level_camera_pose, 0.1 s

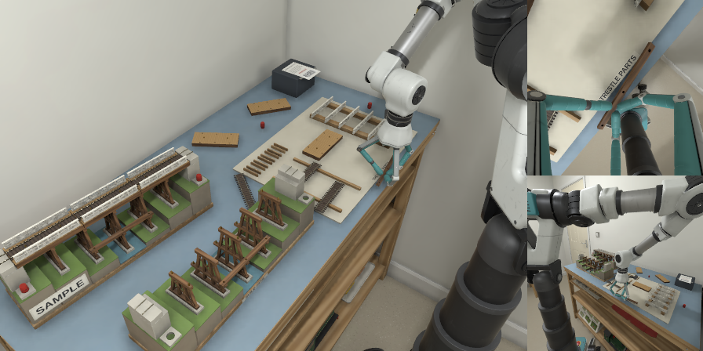R 332 814 910, 0 100 0, 87 0 -50, 9, tips 0 -12 166, 8 6 167, -8 6 166. Base. Camera 817, 0 66 75, 100 0 0
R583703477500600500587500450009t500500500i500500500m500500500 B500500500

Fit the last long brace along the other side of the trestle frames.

R577698477500600500587500450000t500503499i498497498m502497498
